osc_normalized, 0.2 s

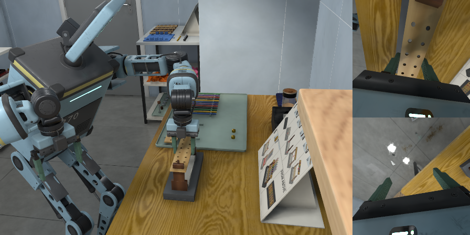R 379 -329 233, 0 0 -100, 25 97 0, 110. L 569 65 122, 0 1 -100, 94 34 0, 55. Base. Camera 1135 -871 804, -48 76 -45, 86 51 -5

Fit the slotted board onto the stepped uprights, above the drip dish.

[0.000, 0.000, 0.000, 0.000, 0.000, 0.000, -1.00, -0.001, -0.001, -0.128, 0.000, 0.000, 0.000, 0.18, 0.000, 0.000, 0.000]
